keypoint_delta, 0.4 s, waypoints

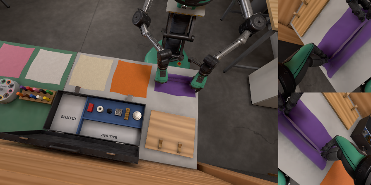R 165 867 421, -2 96 29, 7 29 -95, 0, tips 16 43 124, 23 52 126, 8 50 127, -13 47 122, -28 49 109. L 367 865 385, 12 96 25, 39 -28 88, 0, tips 15 -44 125, 21 -53 126, 6 -49 127, -12 -46 121, -27 -88 110. Base. Camera 1687, 1 94 35, 100 -1 0

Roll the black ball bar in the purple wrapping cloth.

R499498507500504484500502483t502523489i497486494m497492494r500502500l499503500 L502497506495506486495504486t503476489i498517493m498507495r499497500l500501501 B500500500
